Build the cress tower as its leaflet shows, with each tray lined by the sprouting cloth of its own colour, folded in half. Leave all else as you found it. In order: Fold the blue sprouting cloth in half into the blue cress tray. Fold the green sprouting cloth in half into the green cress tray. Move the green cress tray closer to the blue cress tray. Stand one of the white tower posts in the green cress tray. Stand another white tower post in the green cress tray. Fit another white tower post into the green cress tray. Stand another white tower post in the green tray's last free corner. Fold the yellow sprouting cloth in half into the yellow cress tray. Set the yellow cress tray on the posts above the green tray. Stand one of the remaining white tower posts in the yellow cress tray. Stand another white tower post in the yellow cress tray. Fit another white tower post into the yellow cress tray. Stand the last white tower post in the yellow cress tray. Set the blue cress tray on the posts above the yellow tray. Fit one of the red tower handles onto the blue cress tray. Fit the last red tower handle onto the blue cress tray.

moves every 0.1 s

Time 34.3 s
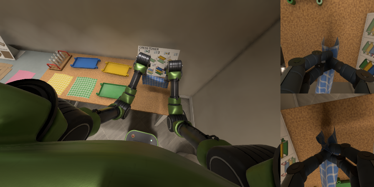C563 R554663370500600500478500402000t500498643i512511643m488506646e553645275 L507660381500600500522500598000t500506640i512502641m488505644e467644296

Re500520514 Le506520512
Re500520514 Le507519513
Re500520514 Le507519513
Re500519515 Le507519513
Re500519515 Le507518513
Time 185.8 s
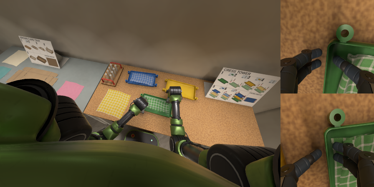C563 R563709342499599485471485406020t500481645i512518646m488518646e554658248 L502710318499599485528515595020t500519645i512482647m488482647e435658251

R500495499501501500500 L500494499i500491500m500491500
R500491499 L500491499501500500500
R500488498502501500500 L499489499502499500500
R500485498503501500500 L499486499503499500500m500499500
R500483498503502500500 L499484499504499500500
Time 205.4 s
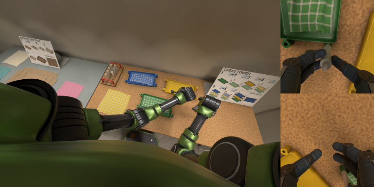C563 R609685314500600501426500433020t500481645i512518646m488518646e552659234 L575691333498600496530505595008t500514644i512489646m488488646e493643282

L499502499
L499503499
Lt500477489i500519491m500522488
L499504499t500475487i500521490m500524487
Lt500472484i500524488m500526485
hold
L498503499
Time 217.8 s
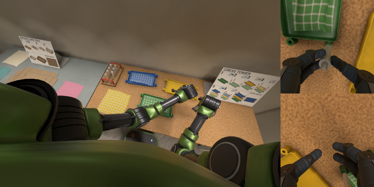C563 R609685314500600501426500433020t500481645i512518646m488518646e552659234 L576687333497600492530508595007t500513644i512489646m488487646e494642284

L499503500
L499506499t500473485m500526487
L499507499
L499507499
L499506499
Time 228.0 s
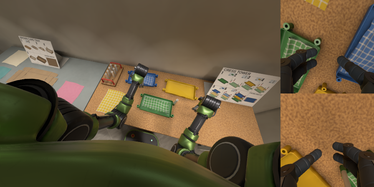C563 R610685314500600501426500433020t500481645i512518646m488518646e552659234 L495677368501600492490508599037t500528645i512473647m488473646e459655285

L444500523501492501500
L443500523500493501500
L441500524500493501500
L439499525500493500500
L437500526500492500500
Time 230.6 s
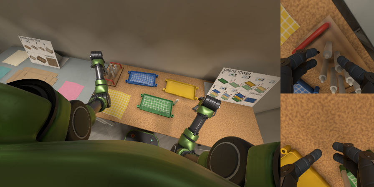C563 R610685314500600501426500433020t500481645i512518646m488518646e552659234 L410684405504600493448508585037t500528645i512473647m488473646e435644310

hold
hold
L501499498
hold
hold
L501499499
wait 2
L500506499
L499513499
L499518499
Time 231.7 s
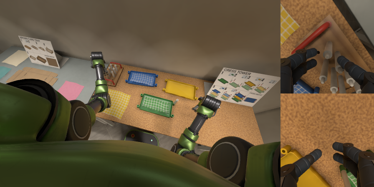C563 R610685314500600501426500433020t500481645i512518646m488518646e552659234 L410685405504600493448508585037t500528645i512473647m488473646e435644310

L499518499
L499515499
L500512499
L500509499
L500506499
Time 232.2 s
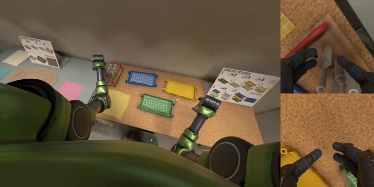C563 R610685314500600501426500433020t500481645i512518646m488518646e552659234 L410691405504600493448508585037t500528645i512473647m488473646e435644309

L500503499
hold
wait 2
Lt500495500i500505500m500505500
hold
Lt500495500i500505500m500505500
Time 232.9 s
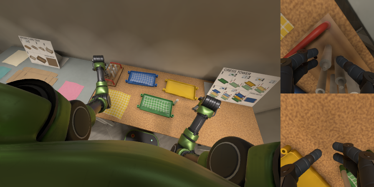C563 R610685314500600501426500433020t500481645i512518646m488518646e552659234 L410693405504600493448508585033t500525645i512475647m488475647e435645309

Lt500495500i500505500m500505500
Lt500495500i500505500m500505500
Lt500495500i500505500m500505500
Lt500495500i500505500m500505500
Lt500495500i500505500m500505500
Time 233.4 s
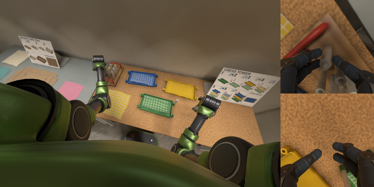C563 R610685314500600501426500433020t500481645i512518646m488518646e552659234 L410693405504600493448508585017t500517645i512483647m488483647e435645309

Lt500495500i500505500m500505500
Lt500499500i500505500m500501500
Lt500501500i500505500
Lt500492497i500505498m500506498
Lt500480491i500512494m500515494
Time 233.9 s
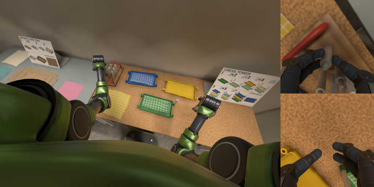C563 R610685314500600501426500433020t500481645i512518646m488518646e552659234 L410692405504600493448508585012t500516646i512488647m488485647e435644309

Lt500474487i500516492m500519492
Lt500477488i500516492
Lm500520492
Lt500479489i500517492m500520491
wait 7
L500497499
L500494499
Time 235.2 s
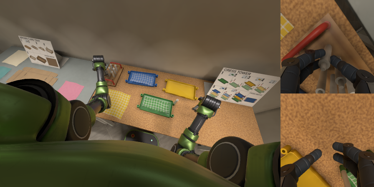C563 R610685314500600501426500433020t500481645i512518646m488518646e552659234 L410693405504600493448508585008t500512644i512488646m488486647e435645309

L500491499
L501490499
L501490499
L501491499
L500491499
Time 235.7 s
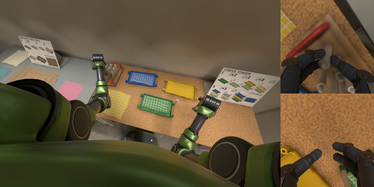C563 R610685314500600501426500433020t500481645i512518646m488518646e552659234 L410689405504600493448508585008t500512644i512488646m488486647e435644310

L500490499
L500489499
L501487498
L502483498500501500500
L503477497
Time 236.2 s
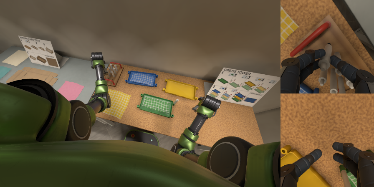C563 R610685314500600501426500433020t500481645i512518646m488518646e552659234 L410685405504600493448508585008t500512644i512488646m488486647e435644310

L505471497
L507468496500501500500
L511469495
L513473493500502500500
L517481491500504500500
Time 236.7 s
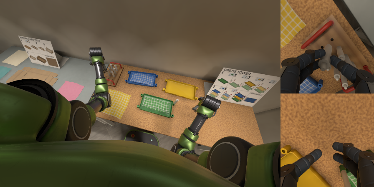C563 R610685314500600501426500433020t500481645i512518646m488518646e552659234 L413674403504600493450508586008t500512644i512488646m488486647e436643311

L521489488500507500500
L527494485500508500500
L533497482500509500500
L539497478500509500500
L544498475499510500500t500480490
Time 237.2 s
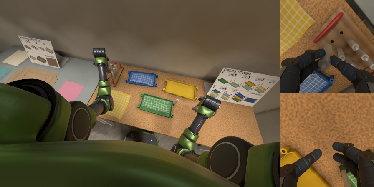C563 R610685314500600501426500433020t500481645i512518646m488518646e552659234 L422671399503600493458507590008t500512644i512488646m488486647e440647306

L548497472499510500500
L551498469499510499500
L555498466500510499500
L557498465500510499500t500478489i500518492m500522490
L560498464500509500500t500477488i500519491m500523489
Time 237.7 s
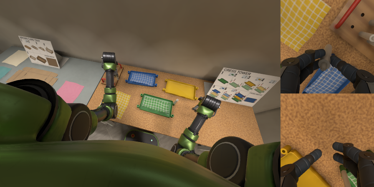C563 R610685314500600501426500433020t500481645i512518646m488518646e552659234 L445670386502600493472507596008t500512644i512488646m488486646e446652296

L561498463500509500500t500474485i500521489m500525487
L562499462500509500500t500472483i500524488m500527486
L562499461499510499500
L561499461499510499500
L560499462499510499500t500472484
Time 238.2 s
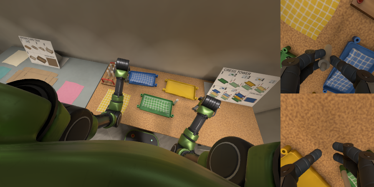C563 R610685314500600501426500433020t500481645i512518646m488518646e552659234 L469670371501600493485508599008t500512644i512489646m488486646e452655285

L557499463500510500500
L556499465500510500500
L554500465500509500500
L553500465499509499500
L553501464499509499500
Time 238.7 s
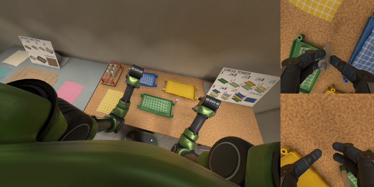C563 R610685314500600501426500433020t500481645i512518646m488518646e552659234 L492670357499600493498507600008t500512644i512489646m488486646e456657279

L555501463500510499500
L557502461500510499500
L558503459500510499500
L559504458499509499500
L559504457500509500500
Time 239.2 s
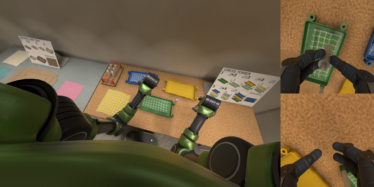C563 R610685314500600501426500433020t500481645i512518646m488518646e552659234 L515671342499600493512507599008t500512644i512489646m488486646e461657275

L559505457500509500500
L559505458500509500500
L557506459499510499500
L555506460499510499500
L553507461499510499500
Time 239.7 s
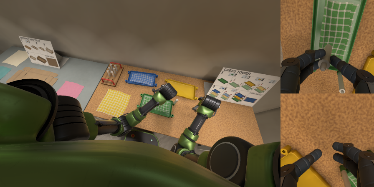C563 R609685314500600501426500433020t500481645i512518646m488518646e552659234 L537673327497600493523508597008t500512644i512489646m488486646e469655274

L548507464500509499500
L533505474500506499500
hold
L505500495
Lm500528486
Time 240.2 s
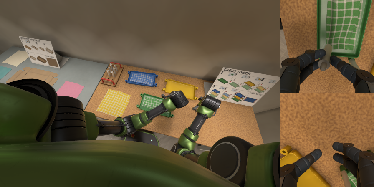C563 R609685314500600501426500433020t500481645i512518646m488518646e552659234 L552675316497600493533508594008t500512644i512489646m488486646e475653273

hold
hold
hold
hold
L497500499
hold
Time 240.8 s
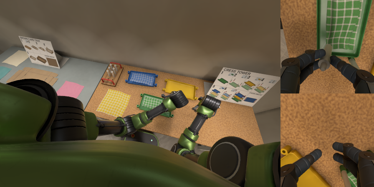C563 R609685314500600501426500433020t500481645i512518646m488518646e552659234 L552676316497600493533508594008t500512644i512489646m488486646e475653273

hold
hold
hold
L511502491500503500500
L523505482500506500500
L532508476500509500500t500473485i500524488m500528485
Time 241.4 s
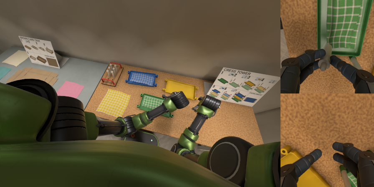C563 R609685314500600501426500433020t500481645i512518646m488518646e552659234 L555676314497600493535508593008t500512644i512489646m488486646e476653272

L532509476500509500500
L526509481500509499500
L519510485500508499500
L513511489500506499500
L509512492
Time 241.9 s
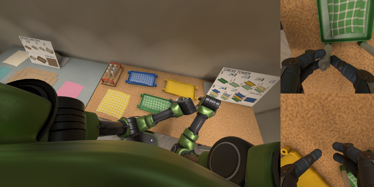C563 R609685314500600501426500433020t500481645i512518646m488518646e552659234 L564680307496600493545508589008t500512644i512489646m488486646e481651271

L506512494
L504512496
L502510497
L501508498
hold
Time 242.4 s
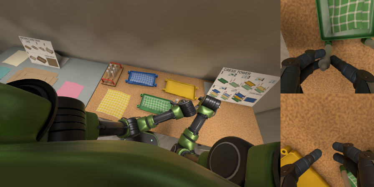C563 R609685314500600501426500433020t500481645i512518646m488518646e552659234 L567685305496600493547508588008t500512644i512489646m488486646e481651270

hold
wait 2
L498500500
L498501500499500500500
L498502500498500500500
L498502500
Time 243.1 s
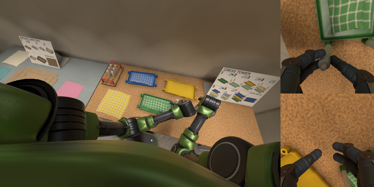C563 R609685314500600501426500433020t500481645i512518646m488518646e552659234 L567686305496600493547508588008t500512644i512489646m488486646e481651271

L498502500498500500500
L498502500498500500500
L498502499
L499502499
L499502499
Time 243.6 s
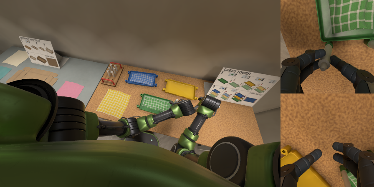C563 R609685314500600501426500433020t500481645i512518646m488518646e552659234 L567687305496599490547511588008t500512644i512489646m488486646e481651271

L499503499
L499503499
L499504500
L499504500
L499504500
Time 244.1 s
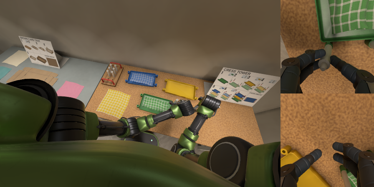C563 R609685314500600501426500433020t500481645i512518646m488518646e552659234 L567689305496599490547511588008t500512644i512489646m488486646e480652271

L499504499
L499504499
L499504499
L499503499
L498503499
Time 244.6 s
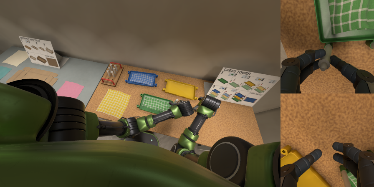C563 R609685314500600501426500433020t500481645i512518646m488518646e552659234 L567691305496599490547511588008t500512644i512489646m488486646e480652271

L498503499
hold
hold
L498501499
L498499499
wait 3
Lt500486494i500513494m500515493
Lt500499500i500501500m500501500
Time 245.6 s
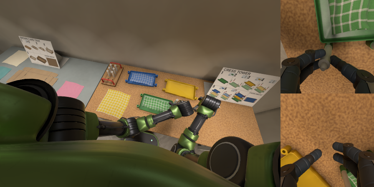C563 R609685314500600501426500433020t500481645i512518646m488518646e552659234 L567691305496599490547511588008t500512644i512489646m488486646e480652271

Lt500501500i500499500m500499500
Lt500502500i500497500m500497500
L499500500t500503500i500497500m500497500
Lt500508500i500491500m500492500
Lt500513500i500485500m500488500
Lt500510500i500489500m500492500
